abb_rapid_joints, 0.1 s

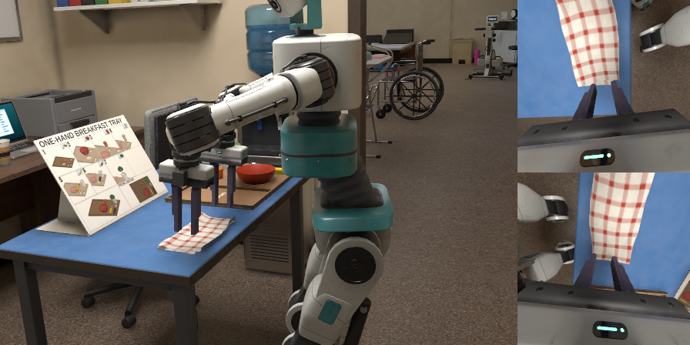R joints 66 21 -89 120 62 -96 21, 319 -42 822, 8 -2 -100, 97 -23 8, 35. L joints 76 49 -96 124 68 -80 -26, 371 172 824, 9 -2 -100, -97 23 -9, 35. Torso joints 362. Base. Camera -1 1502 1331, 13 -96 -26, -99 -12 -4
T_ROB_R: MoveAbsJ [66.2,21.3,-89.5,120.1,62.4,-95.8,20.9], vmax, fine, tool0;
T_ROB_R: g_MoveTo 35.2;
T_ROB_L: MoveAbsJ [75.8,48.6,-95.7,123.6,68.3,-79.8,-25.8], vmax, fine, tool0;
T_ROB_L: g_MoveTo 35.4;
Set_torso [361.5];
Set_base [0.0,0.0,0.0];

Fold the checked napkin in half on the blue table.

T_ROB_R: MoveAbsJ [68.0,22.9,-86.5,114.8,66.8,-94.4,13.9], vmax, fine, tool0;
T_ROB_R: g_MoveTo 41.2;
T_ROB_L: MoveAbsJ [77.9,44.4,-94.3,115.5,74.1,-80.6,-30.7], vmax, fine, tool0;
T_ROB_L: g_MoveTo 40.4;
